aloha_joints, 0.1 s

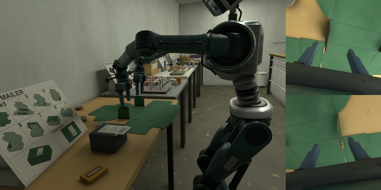R joints 95 22 -112 70 -73 67 -137, 562 -109 101, 0 13 -99, 0 -99 -13, 69. L joints 97 20 -116 68 111 -66 43, 563 103 102, 0 -12 -99, 0 -99 12, 71. Torso joints 403. Base. Camera 81 1056 393, 36 -90 -24, -93 -35 -6
[1.688, 0.340, -2.029, 1.194, 1.938, -1.144, 0.749, 0.64, 1.652, 0.378, -1.959, 1.213, -1.268, 1.171, -2.388, 0.63, 0.403, 0.000, 0.000, 0.000]

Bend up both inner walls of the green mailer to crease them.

[1.739, 0.512, -2.081, 1.435, 1.854, -1.112, 0.819, 0.94, 1.702, 0.547, -2.022, 1.437, -1.331, 1.141, -2.335, 0.95, 0.404, 0.000, 0.000, 0.000]
